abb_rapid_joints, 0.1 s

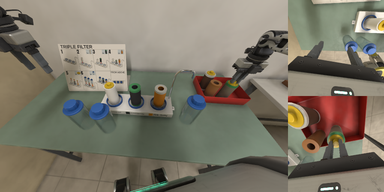R joints 105 72 -116 56 -79 82 -1, 424 -605 149, 0 0 -100, -29 -96 0, 18. L joints 110 46 -98 74 -79 100 0, 518 307 292, 0 0 -100, -46 -89 0, 77. Torso joints 420. Base. Head -12 48. Camera 117 -16 491, 66 -14 -74, -21 -98 0
T_ROB_R: MoveAbsJ [104.6,72.0,-116.2,56.1,-79.2,82.3,-1.0], vmax, fine, tool0;
T_ROB_R: g_MoveTo 18.2;
T_ROB_L: MoveAbsJ [109.8,45.8,-97.6,73.7,-78.7,100.4,0.2], vmax, fine, tool0;
T_ROB_L: g_MoveTo 77.5;
Set_torso [419.8];
Set_base [0.0,0.0,0.0];
Set_head [-12.0,47.9];

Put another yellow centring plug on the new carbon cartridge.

T_ROB_R: MoveAbsJ [104.8,72.1,-116.2,56.1,-79.3,82.5,-1.0], vmax, fine, tool0;
T_ROB_R: g_MoveTo 0.0;
